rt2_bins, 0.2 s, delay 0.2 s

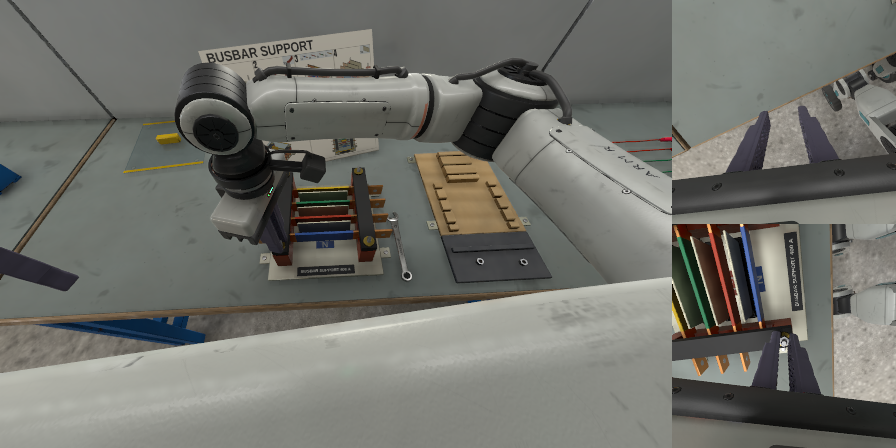R 353 71 83, 0 0 -100, -94 35 0, 12. L 310 390 140, 0 0 -100, -39 -92 0, 41. Base. Camera 138 -9 469, 52 -7 -85, -14 -99 0

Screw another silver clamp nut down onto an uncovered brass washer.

0 128 128 128 128 128 43 243 128 128 128 128 128 128 174 128 128 128
